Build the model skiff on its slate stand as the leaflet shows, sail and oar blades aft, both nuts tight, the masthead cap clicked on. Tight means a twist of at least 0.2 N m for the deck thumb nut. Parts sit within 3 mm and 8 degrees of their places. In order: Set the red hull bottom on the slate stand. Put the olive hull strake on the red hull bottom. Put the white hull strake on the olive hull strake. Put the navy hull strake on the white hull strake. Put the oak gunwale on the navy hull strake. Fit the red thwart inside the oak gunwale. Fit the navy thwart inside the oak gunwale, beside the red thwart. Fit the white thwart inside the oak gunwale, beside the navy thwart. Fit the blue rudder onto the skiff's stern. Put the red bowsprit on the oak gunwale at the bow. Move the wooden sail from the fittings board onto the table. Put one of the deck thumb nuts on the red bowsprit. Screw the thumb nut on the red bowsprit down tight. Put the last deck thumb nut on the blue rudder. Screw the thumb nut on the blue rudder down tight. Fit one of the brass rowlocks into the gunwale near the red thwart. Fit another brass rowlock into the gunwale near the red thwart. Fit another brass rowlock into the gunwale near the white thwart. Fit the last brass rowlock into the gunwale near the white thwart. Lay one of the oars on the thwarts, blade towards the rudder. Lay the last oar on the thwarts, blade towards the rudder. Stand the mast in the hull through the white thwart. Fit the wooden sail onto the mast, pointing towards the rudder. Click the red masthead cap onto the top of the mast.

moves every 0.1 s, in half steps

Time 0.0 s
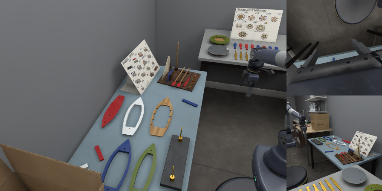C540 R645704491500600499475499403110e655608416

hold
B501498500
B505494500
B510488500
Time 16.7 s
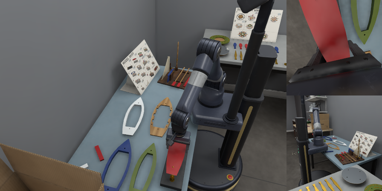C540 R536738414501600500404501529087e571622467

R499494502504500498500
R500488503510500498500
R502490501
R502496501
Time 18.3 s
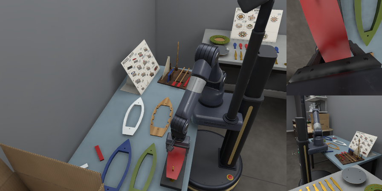C540 R536746414502600504404501529088e568627462

R499558502
R499548502
R499538502
hold
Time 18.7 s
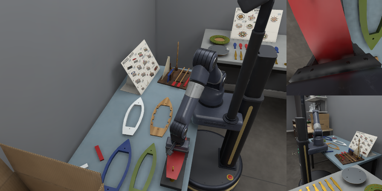C540 R536754413502600503404501529087e566631459

R497514503
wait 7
R499504504
R499500504
hold
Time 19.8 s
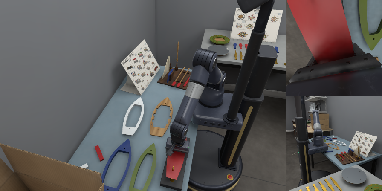C540 R536754413502600503404501529087e566631458

hold
R499500504500500500510
hold
hold
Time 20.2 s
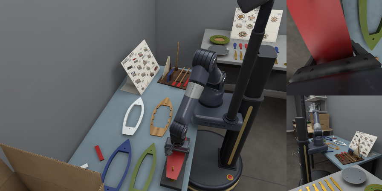C540 R536754414502600503404501529097e566631458

hold
R502490501
R502472501502500501500
R500460503504500501500
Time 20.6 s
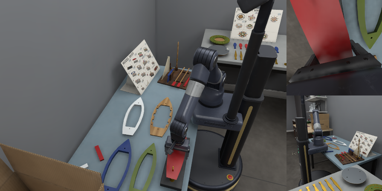C540 R536750414502600504404500529097e567630459

R500456503
R502464504503500500500
R503476503503500500500
R502488501
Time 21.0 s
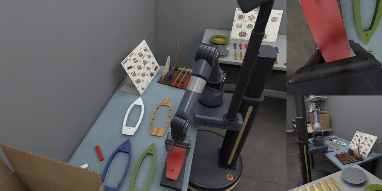C540 R536743414502600506404500529097e569626462

hold
R500498503
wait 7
R502498501500500500460
R502498501500500500460
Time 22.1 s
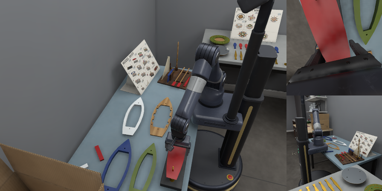C540 R536743414502600506404500529093e569626462

R500498500500500500460
R499500502500500500460
R500500500500500500490
R500500500500500500490
R500500500500500500490
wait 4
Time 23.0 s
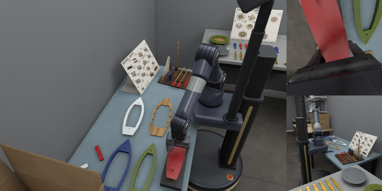C540 R536743414502600507404500529087e569626462

R500496500496500499500
R500494500493500499500
R500492500493500499500
R500490503493500499500
